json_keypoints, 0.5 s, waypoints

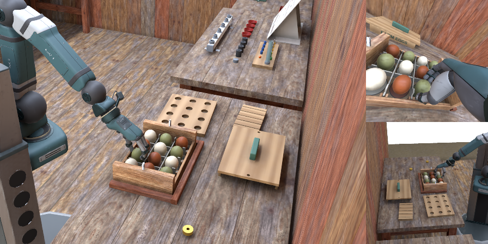R 176 -413 55, 21 -10 -97, -3 -99 10, 41, tips 15 19 125, 21 75 125, 4 75 125. Base. Camera -597 -1159 858, 68 50 -54, 62 -78 6
{"arm": {"points": [150.4, -400.9, 171.2, 176.6, -382.7, 51.5, 174.6, -443.8, 57.6], "thumb": [14.9, 18.7, 124.5], "index": [21.0, 74.9, 125.4], "middle": [4.2, 75.4, 124.9]}, "base": [0.0, 0.0, 0.000]}

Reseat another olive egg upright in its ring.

{"arm": {"points": [150.2, -400.9, 171.4, 176.2, -393.0, 52.8, 174.9, -433.6, 56.8], "thumb": [15.0, 22.3, 124.7], "index": [21.0, 71.1, 125.5], "middle": [4.2, 73.9, 125.9]}, "base": [0.1, 0.0, 0.000]}
